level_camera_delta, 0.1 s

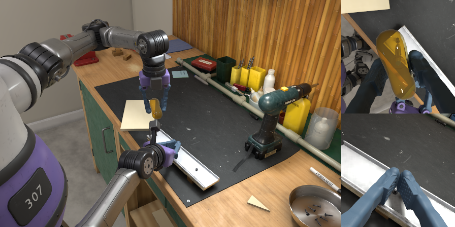R 11 596 721, 46 38 80, 87 0 -50, 0. L -49 511 808, 0 100 -1, 98 0 19, 29. Camera 1513, 0 55 83, 100 0 0

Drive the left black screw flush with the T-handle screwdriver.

R500501500500500500500 L500504500500500500471
